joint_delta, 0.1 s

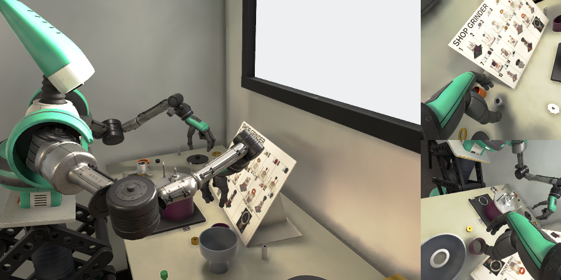R joints 77 63 -61 91 117 -97 -85, 458 -270 158, 0 0 -100, -43 90 0, 30, tips 15 24 124, 24 69 126, 7 69 126, -10 40 66, -21 39 60. L joints 51 37 -27 102 57 -83 -4, 568 166 147, -1 -1 -100, -79 61 0, 61, tips 15 -9 124, 23 -84 125, 6 -85 125, -10 -40 66, -21 -39 60. Torso joints 206. Base. Camera 153 -1034 651, 34 88 -35, 93 -37 -2

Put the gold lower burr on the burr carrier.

R500500500500500500500501t500500500i500500500m500500500r500500499l499500499 L497508507443445535537500t500500500i500500500m500500500r500500499l500500500 B500500500
